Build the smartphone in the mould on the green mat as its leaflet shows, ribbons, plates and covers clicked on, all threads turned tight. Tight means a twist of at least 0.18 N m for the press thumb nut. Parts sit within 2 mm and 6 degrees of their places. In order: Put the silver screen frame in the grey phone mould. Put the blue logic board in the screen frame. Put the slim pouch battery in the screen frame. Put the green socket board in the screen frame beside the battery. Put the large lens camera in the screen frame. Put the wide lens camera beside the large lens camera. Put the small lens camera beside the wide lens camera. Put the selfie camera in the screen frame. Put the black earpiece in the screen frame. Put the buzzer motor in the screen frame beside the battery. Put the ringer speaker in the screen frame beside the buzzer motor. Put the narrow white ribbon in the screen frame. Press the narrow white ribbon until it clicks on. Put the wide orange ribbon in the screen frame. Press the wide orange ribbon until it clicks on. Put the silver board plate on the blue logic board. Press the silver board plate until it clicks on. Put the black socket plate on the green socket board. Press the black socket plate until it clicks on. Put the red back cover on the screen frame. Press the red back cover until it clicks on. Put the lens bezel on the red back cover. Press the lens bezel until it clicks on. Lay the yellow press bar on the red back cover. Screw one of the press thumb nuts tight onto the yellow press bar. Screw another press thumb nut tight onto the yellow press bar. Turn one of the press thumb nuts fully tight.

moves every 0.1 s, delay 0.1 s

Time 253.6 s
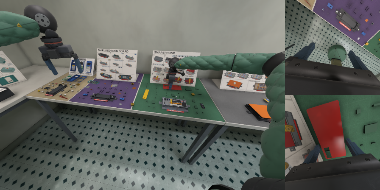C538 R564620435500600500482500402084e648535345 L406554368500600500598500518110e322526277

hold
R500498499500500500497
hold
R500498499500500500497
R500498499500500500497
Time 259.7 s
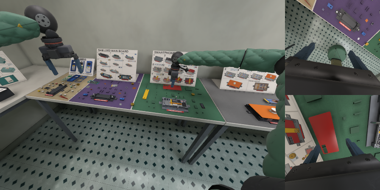C538 R566610431500600499482499402084e652531341 L405555368500600500598500518110e322526277

R504514509
R502509503
R500505500
hold
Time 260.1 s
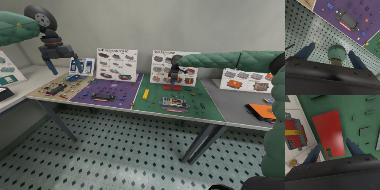C538 R567615434500600500482500402084e651532342 L406554368500600500598500518110e322526277

hold
hold
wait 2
R497500499
R494503500
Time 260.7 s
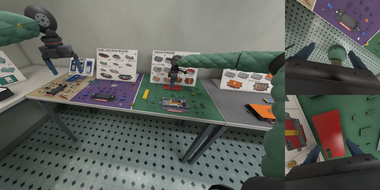C538 R567615434500600500482500402084e651532343 L405554368500600500598500518110e322526277

R493505501
R494505501500499500500
R497504500
R499503499
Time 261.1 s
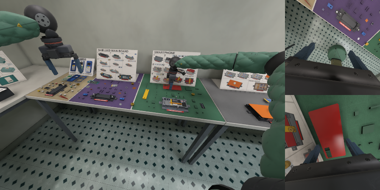C538 R564618435500600500483500401084e649533344 L406554368500600500598500518110e322526277

R500502499
R500501499
hold
hold
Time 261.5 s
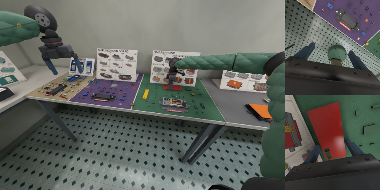C538 R564619435500600500483500401084e649534344 L406554368500600500598500518110e322526277

hold
R500498499500500500497
hold
R500499499500500500497
hold
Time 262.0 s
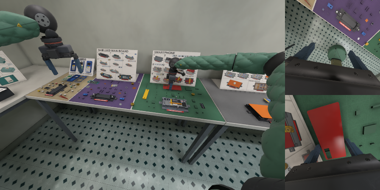C538 R564619435500600500483500401078e649534344 L406554368500600500598500518110e322526277

R500498499501500500497
R500498499
R500498499500500500497
hold
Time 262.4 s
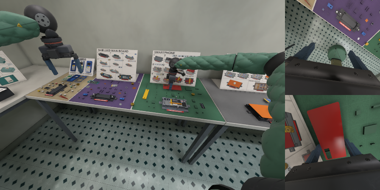C538 R564619435500600500483500401076e649534344 L406554368500600500598500518110e322526277

hold
hold
R500495499
R500489498
R500481498
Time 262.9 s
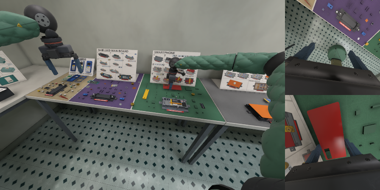C538 R564618435500600500483500401075e649533344 L406554368500600500598500518110e322526277

R499474496
R498471488e500490498
R497472478e504489494
R495477465e509493490
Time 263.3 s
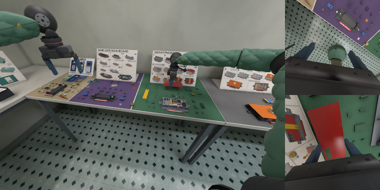C538 R563607430500600500483500401075e652529341 L406555368500600500598500518110e322526277

R493484453e512496487
R490491443
R489497437
R489500436499501500500e515504485
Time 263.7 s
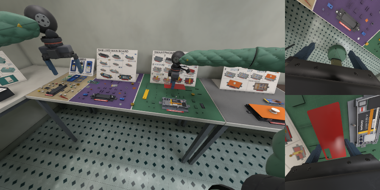C538 R560603407500600501483501401075e660528332 L405554368500600500598500518110e322526277

R490503438e512503487
R491508447e509504491
R493513457e506506495
R495517471
